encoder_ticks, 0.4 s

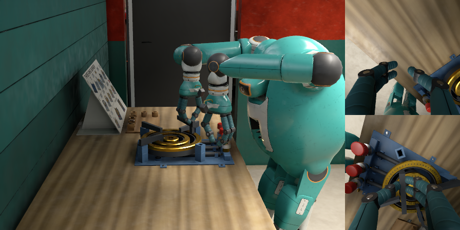R joints 93 25 -64 92 86 -98 66, 412 48 149, 2 0 -100, 95 32 2, 5, tips 0 -11 145, 12 11 146, -12 11 146. L joints 82 88 -67 115 -80 87 -11, 399 331 165, 0 0 -100, 56 -83 0, 21, tips 0 20 145, 12 -18 146, -12 -19 146. Torso joints 481. Base. Camera 815 1586 628, -20 -94 -28, -98 21 0
3110,2333,1317,3097,3028,934,2801,5,0,-11,145,12,11,146,-12,11,146,2976,3053,1287,3351,1143,3036,1924,21,0,20,145,12,-18,146,-12,-19,146,481,0,0,2048

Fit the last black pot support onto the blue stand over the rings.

3136,2242,1292,3029,3024,958,2668,0,0,17,128,12,-11,134,-12,-12,134,2974,3051,1285,3350,1143,3034,1924,21,0,20,145,12,-18,146,-12,-19,146,482,0,0,2048
